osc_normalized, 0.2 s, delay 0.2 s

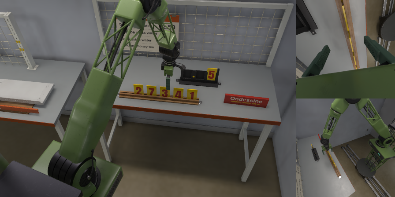R 827 -97 146, 1 0 -100, -97 -24 -1, 104. Base. Camera -256 -492 1239, 61 31 -73, 40 -91 -5

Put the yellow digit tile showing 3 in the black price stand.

[-0.012, 0.014, -0.049, 0.000, 0.000, 0.000, -1.00, 0.000, 0.000, 0.000]
